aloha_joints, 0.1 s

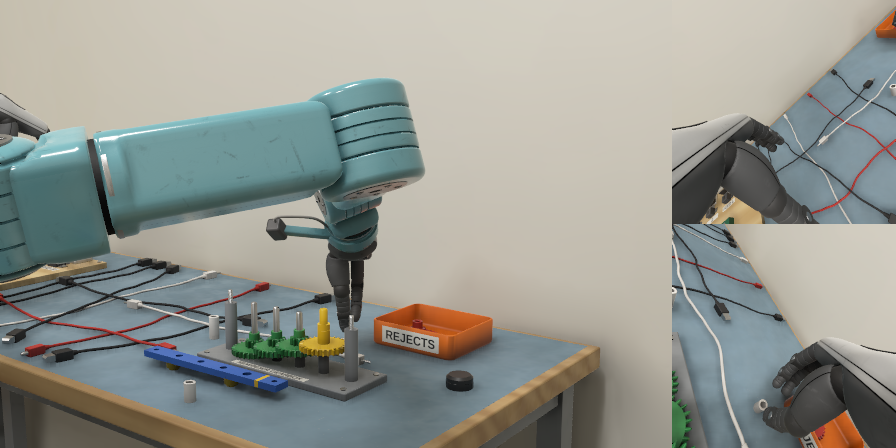R joints 113 36 -115 87 81 -35 30, 645 -150 47, 6 3 -100, 87 50 7, 25, tips 15 27 124, 23 66 125, 7 67 125. L joints 79 63 -33 129 72 -105 52, 459 292 206, 0 0 -100, -100 0 0, 96, tips 15 12 123, 21 -106 124, 4 -106 125. Torso joints 223. Base. Camera -269 -860 375, 77 61 -17, 62 -78 -1
[1.386, 1.102, -0.576, 2.258, 1.263, -1.830, 0.899, 1.00, 0.015, 0.012, 0.123, 0.021, -0.106, 0.124, 0.004, -0.106, 0.125, 1.979, 0.636, -2.008, 1.523, 1.409, -0.606, 0.522, 0.26, 0.015, 0.027, 0.124, 0.023, 0.066, 0.125, 0.007, 0.067, 0.125, 0.223, 0.000, 0.000, 0.000]

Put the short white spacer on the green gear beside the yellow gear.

[1.386, 1.101, -0.576, 2.257, 1.263, -1.830, 0.899, 1.00, 0.015, 0.012, 0.123, 0.021, -0.106, 0.124, 0.004, -0.106, 0.125, 1.973, 0.635, -2.009, 1.524, 1.399, -0.602, 0.531, 0.26, 0.015, 0.026, 0.124, 0.023, 0.066, 0.125, 0.007, 0.067, 0.125, 0.223, 0.000, 0.000, 0.000]
